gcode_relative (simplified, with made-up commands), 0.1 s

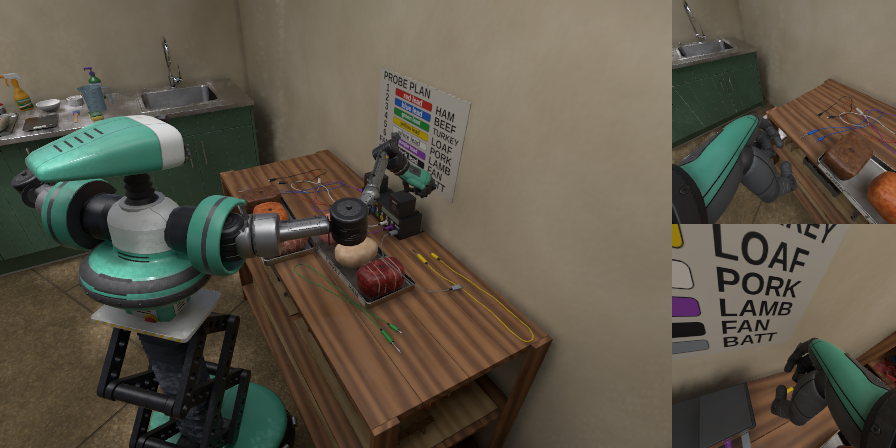R 552 -641 213, 31 -5 -95, 0 -100 5, 11, tips 17 29 107, 17 66 108, 6 43 74, -10 40 66, -22 40 59. L 538 210 244, 16 -57 -81, -94 -33 4, 11, tips 17 -28 106, 17 -66 108, 6 -44 74, -10 -40 66, -21 -39 60. Base. Camera -644 -669 905, 79 21 -57, 25 -97 0

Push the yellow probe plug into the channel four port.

T1 G91 G1 X0.0 Y0.0 Z0.0 A0.0 B0.0 C0.0 S10.7
M100 (base) -13.0 -14.3 0.4
